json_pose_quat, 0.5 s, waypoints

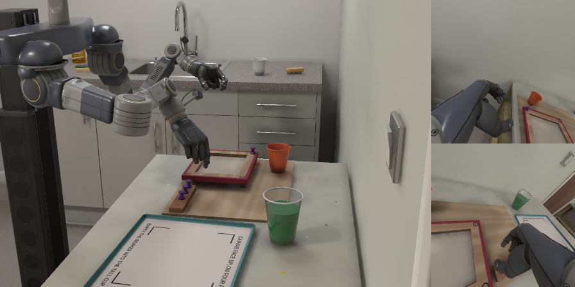R 468 -53 98, 12 12 -99, 74 -67 0, 17, tips 15 24 124, 15 70 125, 7 43 74, -10 40 66, -21 39 60. L 422 391 228, 35 -75 -56, -91 -42 -1, 42, tips 15 -18 124, 24 -75 126, 6 -75 125, -10 -40 66, -21 -39 59. Base. Camera 806 -1499 646, -19 93 -31, 98 19 -2
{"right": {"position": [0.468, -0.053, 0.098], "rotation": [0.033, -0.910, -0.406, -0.078], "gripper": 0.017, "thumb": [0.015, 0.024, 0.124], "index": [0.015, 0.070, 0.125], "middle": [0.007, 0.043, 0.074], "ring": [-0.010, 0.040, 0.066], "little": [-0.021, 0.039, 0.060]}, "left": {"position": [0.422, 0.391, 0.228], "rotation": [0.250, 0.743, -0.476, 0.399], "gripper": 0.042, "thumb": [0.015, -0.018, 0.124], "index": [0.024, -0.075, 0.126], "middle": [0.006, -0.075, 0.125], "ring": [-0.010, -0.040, 0.066], "little": [-0.021, -0.039, 0.059]}, "base": [0.000, 0.000, 0.000]}

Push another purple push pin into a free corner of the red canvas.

{"right": {"position": [0.429, -0.160, 0.081], "rotation": [0.028, -0.941, -0.329, -0.077], "thumb": [0.014, 0.025, 0.124], "little": [-0.022, 0.039, 0.060]}, "left": {"middle": [0.006, -0.076, 0.125]}}
